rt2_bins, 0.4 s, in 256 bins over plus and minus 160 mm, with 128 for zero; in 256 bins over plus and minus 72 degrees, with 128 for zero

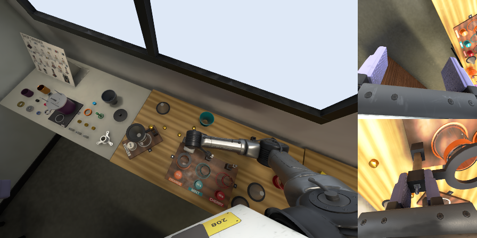R 326 -131 162, 2 -1 -100, -71 70 -2, 25. L 313 410 622, 0 0 -100, 0 -100 0, 94. Base. Head -20 69. Camera 213 -19 962, 34 -12 -93, -34 -94 0

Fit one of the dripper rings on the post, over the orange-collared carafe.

0 128 128 128 128 128 128 148 128 128 128 128 128 128 0 128 128 128 128 128
